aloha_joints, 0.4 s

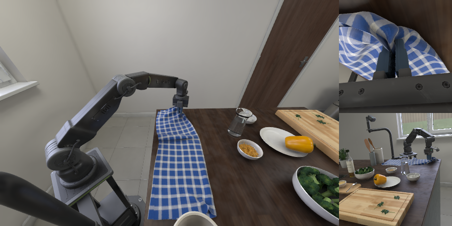R joints 2 53 55 0 72 148, 582 -67 56, 0 0 -100, 50 -87 0, 6. Camera 83 -440 492, 59 55 -59, 69 -73 0
[0.031, 0.920, 0.967, -0.001, 1.257, 2.589, 0.06]

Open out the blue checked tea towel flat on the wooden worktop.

[0.080, 1.119, 0.636, -0.012, 1.189, 2.766, 0.08]
